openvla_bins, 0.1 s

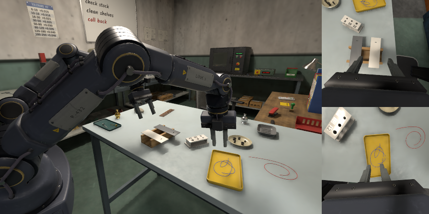R 215 131 578, 18 91 36, 90 -1 -43, 27. L -69 35 785, 36 93 -7, -71 23 -67, 74. Base. Camera 425, -2 -95 -31

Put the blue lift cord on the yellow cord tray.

123 121 124 128 128 128 72 128 128 128 128 128 128 171 128 128 128
